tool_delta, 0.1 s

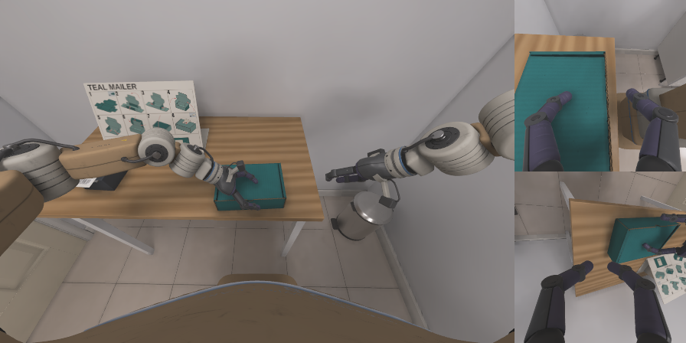R 221 393 282, -40 85 36, -92 -38 -12, 21, tips 0 -19 146, 0 19 147. L -6 484 289, 72 70 0, 5 -5 -100, 84, tips 0 48 146, 0 -52 146. Base. Head 0 52. Camera 1434, 0 79 62, 100 0 0

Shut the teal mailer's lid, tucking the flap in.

R500500500t500500500i500500500 L498503500498499498490t500500500i500509501 B500500500
